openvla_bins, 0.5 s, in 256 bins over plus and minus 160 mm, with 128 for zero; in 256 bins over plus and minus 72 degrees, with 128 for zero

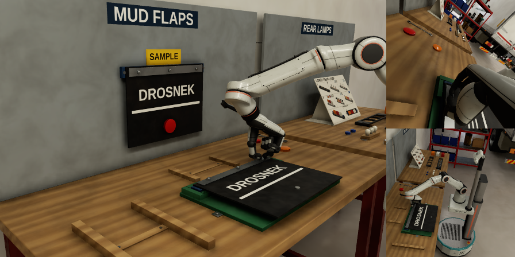R 259 117 1323, -2 97 24, 90 -9 43, 0, tips 25 53 154, 26 81 157, 9 64 89, -14 61 79, -31 60 72. Base. Camera 460, 1 -97 -23

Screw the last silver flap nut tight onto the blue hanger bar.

128 128 128 127 133 130 0 128 128 128 128 128 128 128 128 128 128 128 128 128 128 128 128 128 128
